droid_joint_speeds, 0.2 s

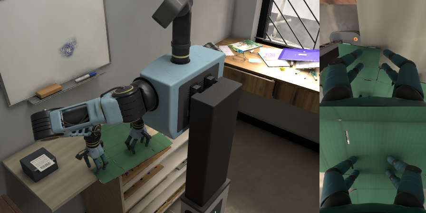R joints 30 24 -78 100 -149 83 170, 322 -39 866, 7 0 -100, 11 99 1, 65, tips 19 -42 131, 19 39 131, -19 39 131, -19 -41 131. L joints 72 46 -120 106 -119 54 72, 360 195 878, 1 0 -100, 100 -1 1, 44, tips 19 30 131, 19 -30 131, -19 -30 131, -19 30 131. Torso joints 873. Base. Camera -519 763 1865, 55 -63 -55, -76 -65 0

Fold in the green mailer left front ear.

[0.00, 0.00, 0.00, 0.00, 0.00, 0.00, 0.00, 0.43, -0.001, 0.007, 0.002, 0.000, 0.000, 0.000, 0.000, 0.000, 0.000, 0.000, 0.000, 0.000, 0.00, -0.01, 0.01, -0.02, 0.01, 0.00, -0.01, 0.61, 0.000, 0.000, 0.000, 0.000, 0.000, 0.000, 0.000, 0.000, 0.000, 0.000, 0.000, 0.000, 0.000, 0.000, 0.000, 0.00]
